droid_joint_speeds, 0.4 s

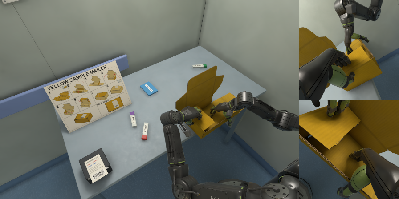R joints 39 14 -41 108 26 -105 36, 451 -50 810, -21 -3 -98, 95 22 -21, 96, tips 16 -8 122, 21 104 125, 4 107 125, -13 107 121, -28 104 102. L joints 44 32 -27 86 95 -83 -56, 494 121 870, 2 -34 -94, -6 94 -35, 30, tips 17 -34 121, 21 -78 125, 4 -80 124, -12 -84 122, -27 -84 111. Torso joints 341. Base. Camera 122 569 1687, 59 -30 -75, -50 -87 -5

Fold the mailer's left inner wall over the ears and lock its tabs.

[0.00, 0.00, 0.00, 0.00, 0.00, 0.00, 0.00, 0.00, 0.000, 0.000, 0.000, 0.000, 0.000, 0.000, 0.000, 0.000, 0.000, 0.000, 0.000, 0.000, 0.000, 0.000, 0.000, 0.25, -0.09, -0.37, 0.07, -0.46, -0.12, 0.33, 0.53, -0.006, 0.068, 0.017, 0.000, -0.028, 0.007, 0.000, -0.001, 0.004, 0.000, 0.011, 0.000, -0.002, 0.012, 0.001, 0.000, 0.000, 0.000, 0.000]
